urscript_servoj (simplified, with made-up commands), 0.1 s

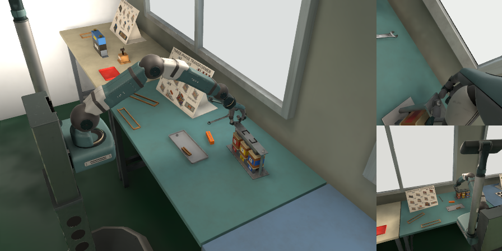R joints 9 53 73 17 -20, 762 -109 995, -1 -21 -98, 99 12 -4, 10, tips 17 29 107, 18 65 108, 6 44 74. Torso joints 726. Base. Camera -128 -1201 1994, 39 71 -59, 87 -49 -1
servoj([0.1580, 0.9206, 1.2816, 0.3001, -0.3489])
rq_move(229)
set_thumb([0.017, 0.029, 0.107])
set_index([0.018, 0.065, 0.108])
set_middle([0.006, 0.044, 0.074])
set_torso([0.726])
set_base([0.000, 0.000, 0.0000])

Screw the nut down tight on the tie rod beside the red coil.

servoj([0.1522, 0.9112, 1.3089, 0.2571, -0.4640])
rq_move(247)
set_thumb([0.017, 0.034, 0.106])
set_index([0.018, 0.060, 0.108])
set_base([0.000, 0.000, 0.0004])
